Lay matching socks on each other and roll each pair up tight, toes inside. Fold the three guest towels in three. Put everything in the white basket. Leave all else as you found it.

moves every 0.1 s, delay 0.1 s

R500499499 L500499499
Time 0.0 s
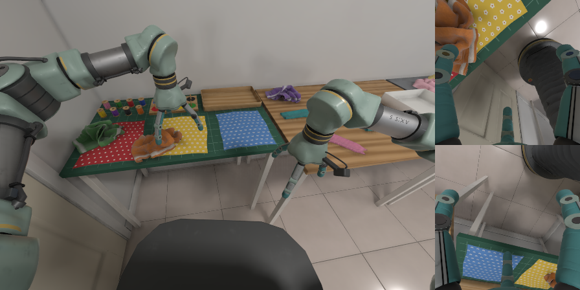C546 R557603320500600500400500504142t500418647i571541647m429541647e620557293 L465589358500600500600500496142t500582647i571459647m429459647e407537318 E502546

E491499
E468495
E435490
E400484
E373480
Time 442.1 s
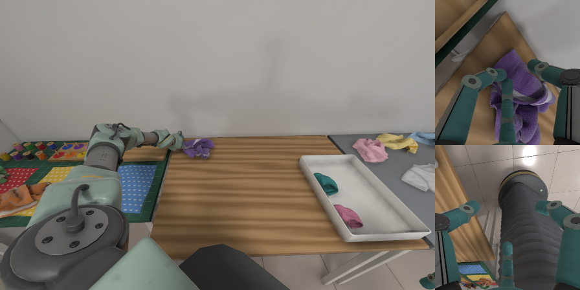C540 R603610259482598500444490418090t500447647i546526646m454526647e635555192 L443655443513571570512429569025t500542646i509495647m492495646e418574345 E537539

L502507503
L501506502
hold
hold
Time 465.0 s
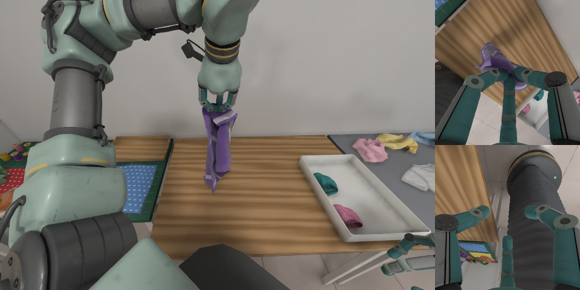C540 R597609276464593508453489412059t500462647i532518647m468518646e634558202 L499548348496591542520460589005t500521646i507498646m498503646e434509340 E537539

R486496529506495510500 L504502496500517506500
R486496528506495511500 L503502496499517507500
R485495528506495511500 L503502496499518507500
R485495528506495511500 L504502496499518507500
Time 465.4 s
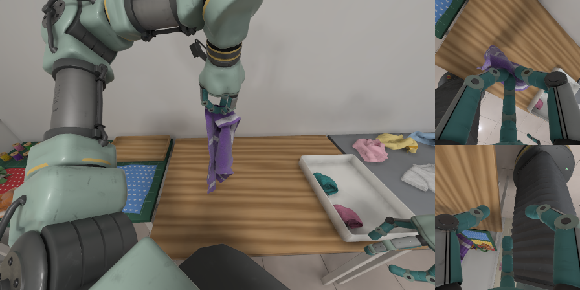C540 R593608286454588511459490409060t500462647i533519647m467519647e634561209 L500549347498591542539462584005t500521646i507498646m498503646e435508340 E537539

R484496527506495510500 L504501496499517506500
R484496527506495510500 L504501496499517506500
R484496526506495510500 L503502497499517506500
R484496525506496510500 L503502497499517506500
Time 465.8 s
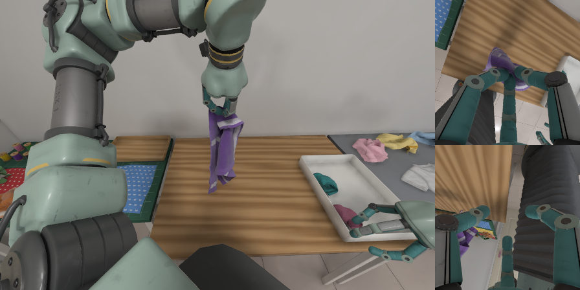C540 R588607294444582513466491406060t500462647i533519647m467519647e632565216 L502550347499591541556466576005t500521646i507498646m498503646e435508340 E537539

R483495524506496510500 L503502496499518506500
R482496524506496511500 L504502496499517506500
R482496524505497511500 L504502496500518506500
R481496523505498512500 L504502496500517506500
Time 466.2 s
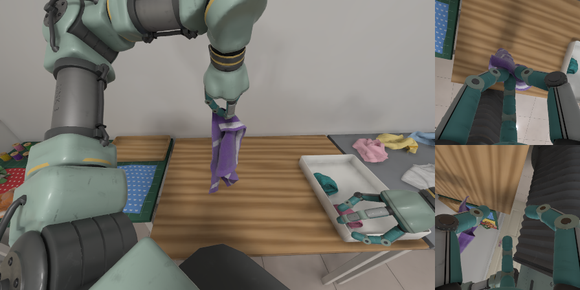C540 R583605302434574515471494405060t500462647i533519647m467519647e630568223 L503551346501591540571471564005t500521646i506498646m497503646e436508340 E537539

R481496523504498512500 L504502496500517506500
R479495522504498512500 L504502496500517506500
R478495522504498512500 L504502496500518506500
R477495521505498512500 L503502496500518506500
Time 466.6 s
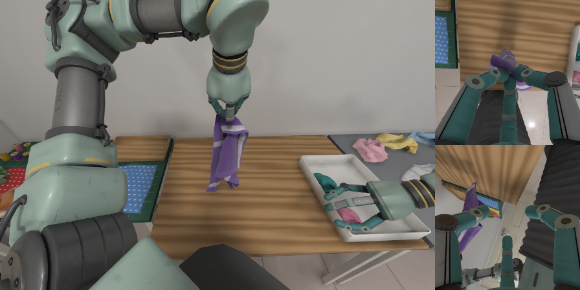C540 R577604310425564516474494404060t500462647i533519647m467519647e627573229 L504552345502592540583476550005t500521646i506498646m497503646e436508340 E537539

R477496521505499512500 L503502496500518506500
R476495520504499513500 L504502496500517506500
R475495520504499512500 L504501496500517507500
R474495520504498512500 L504501496500517507500
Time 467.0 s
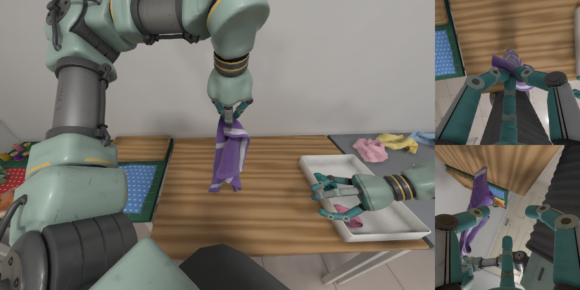C540 R570603317417553518476495403060t500462647i533519647m467519647e624578235 L506553344504592539593482533005t500520646i506498646m497503646e437508340 E537539

R474495519505498512500 L504501496500517506500
R473496518504498512500 L504502496500517506500
R472496518504498512500 L504502496500518506500
R471495518504498512500 L504502496500518506500
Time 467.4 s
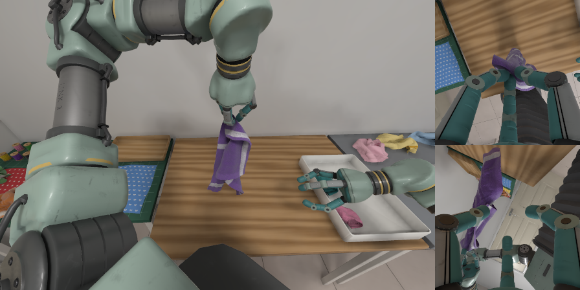C540 R562601323411541518479497402060t500462647i533519647m467519647e619583241 L507554343504592539598489516005t500520646i506498646m497503646e438507340 E537539

R471496517504498512500 L504502496499517506500
R473495516504499512500 L504501496499516506500
R474496514504499511500 L504501496500515505500
R478496511503499509500 L503501497500513504500
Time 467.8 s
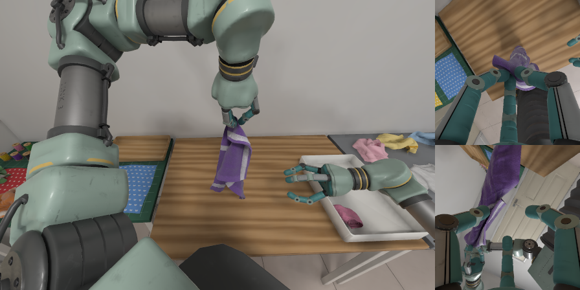C540 R553600329406529517482498402060t500462647i533519647m467519647e613588248 L508555342505593537600496497005t500520646i506498646m497503647e439507340 E537539

R482496508503499507500 L502500497500510503500
R489497504 L502500498500506502500
L501499498m524509482
hold
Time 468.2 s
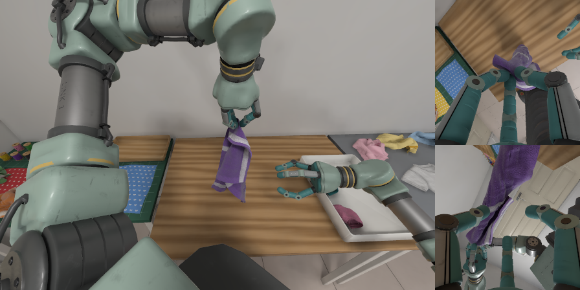C540 R547599332404521517483500401060t500462647i533519647m467519647e609591251 L509555342506593537599499487005t500520646i506498646m496503647e439507340 E537539

R499499498500500501500
hold
hold
hold
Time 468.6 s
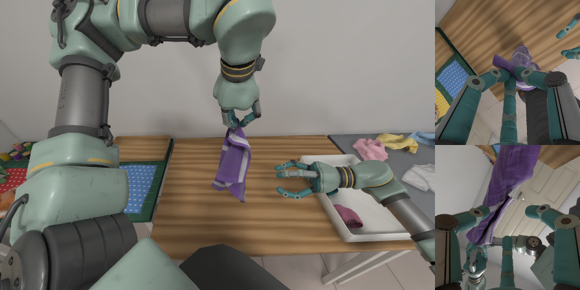C540 R547599332404521517483500402060t500462647i533519647m467519647e608592251 L509555342506593537599499486005t500520646i506498646m496503647e439507340 E537539

hold
hold
L501498497
hold
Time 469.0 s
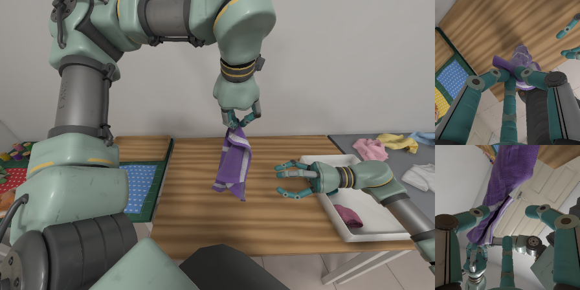C540 R547599332404520517483500402060t500462647i533519647m467519647e608592251 L509555342506593537599499486005t500520646i506498646m496503647e439507340 E537539

hold
hold
L500499498500501501500
hold
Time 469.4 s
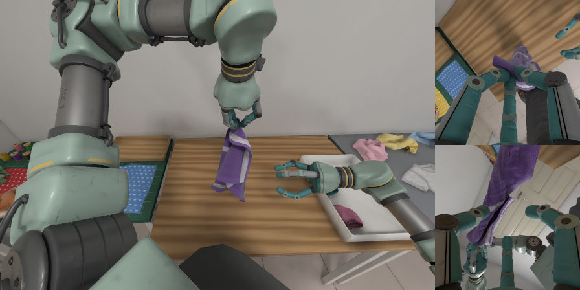C540 R547599332404521517483500401060t500462647i533519647m467519647e608592251 L509555342506593537599499487005t500520646i506498646m496503647e439507340 E537539

hold
Rt500497500i495497501m505497501 L500498499500500500500
Ri497498501m504498501
Rt500497500i497498501
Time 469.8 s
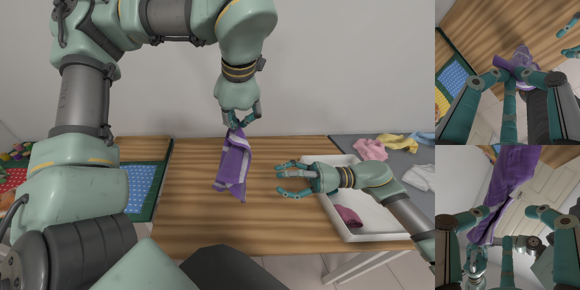C540 R547599332404521517483500401058t500461647i531518647m469518647e608592251 L509555342505593536599500486005t500520646i505498646m496503647e440507340 E537539

Ri497498501m504498501
Ri497498501
Ri496498501m504498501
Ri496498501m504498501
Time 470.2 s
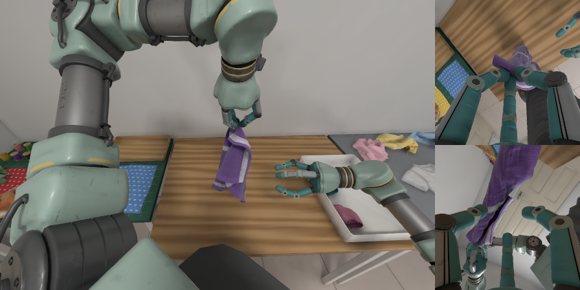C540 R547599332404521517483500401054t500459647i528516648m473515648e608592251 L509555342505593536599500486005t500520646i505498646m496503647e439507340 E537539

hold
Ri496498501m504498501
Ri496497500m505497500
Ri495497500m505497500
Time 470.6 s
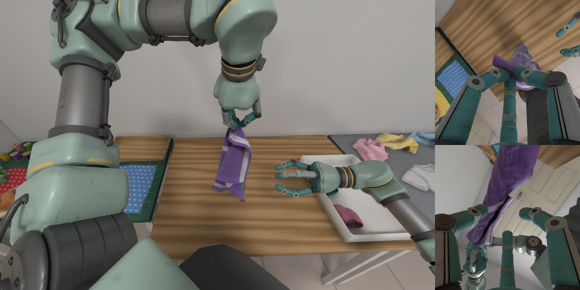C540 R547599332404521517483500402048t500459647i524514649m477514650e608592251 L509555342505593536599500486005t500520646i505498646m496503647e439507340 E537539

Ri494497499m506496499
Ri494497499m506496498
Ri494497499m507496498
Ri494496499m506496498
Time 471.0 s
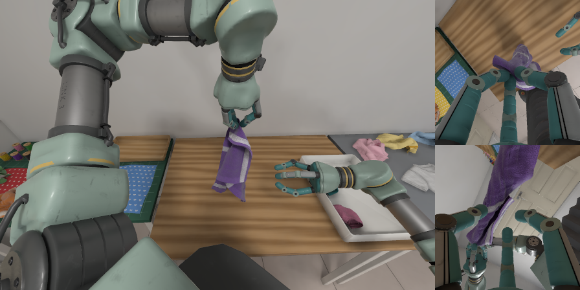C540 R547599332404521517483500402038t500459647i518510649m484509648e608592251 L509555342505593536599500486005t500520646i505498646m496503647e439507340 E537539

R498498497i494496499m505497499
R496498495i495497498
R493497493
R490497491i498499499
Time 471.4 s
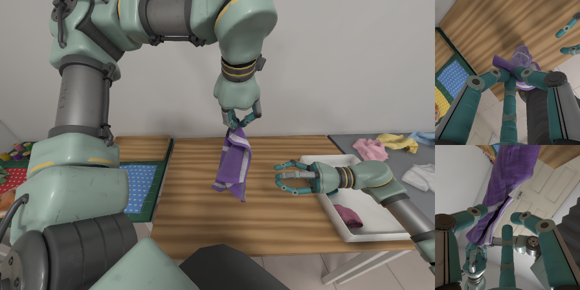C540 R547599331404521517483500402029t500459647i511507647m489506647e608592251 L509555342505593536599500486005t500520646i505498646m496503647e439507340 E537539

R487497489
R486497489500500501500
R485497489
R485497490
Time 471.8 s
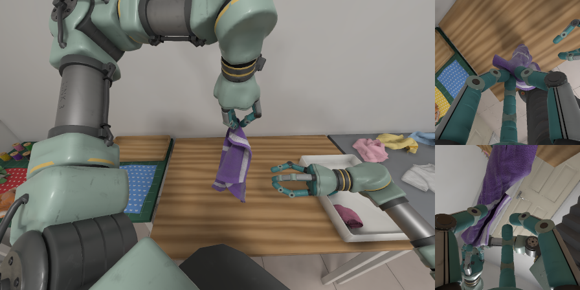C540 R543599329404520517483500402028t500459647i510506647m489506647e609594249 L509555342505593536599500486005t500520646i505498646m496503647e439507340 E537539

R485498490501500501500
R485498491
R484498492
R484498493500500501500
